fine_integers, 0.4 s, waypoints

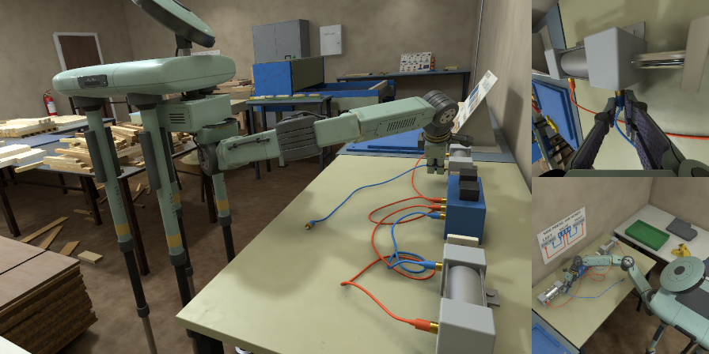R 831 245 902, 2 59 -80, -5 -80 -59, 12. Base. Camera 838 -841 1255, -45 83 -33, 89 45 -9
83135,24497,90194,-25036,722,-63,1233,0,0,0

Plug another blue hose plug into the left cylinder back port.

84476,24501,90194,-25016,759,-165,43,-26,-13,-5
